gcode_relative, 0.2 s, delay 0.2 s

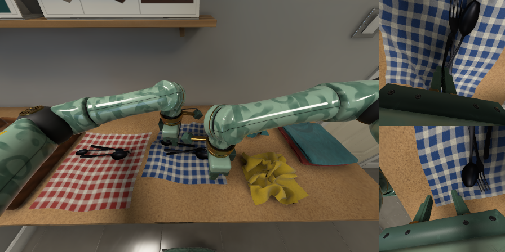R 383 -75 872, 0 1 -100, 100 -3 0, 45. L 496 56 865, 0 1 -100, -100 7 0, 5. Base. Head 0 46. Camera 195 0 1265, 70 0 -72, 0 -100 0

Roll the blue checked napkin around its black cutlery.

T2 G91 G1 X-0.9 Y-1.3 Z-8.2 A0.0 B0.0 C0.0 S4.7
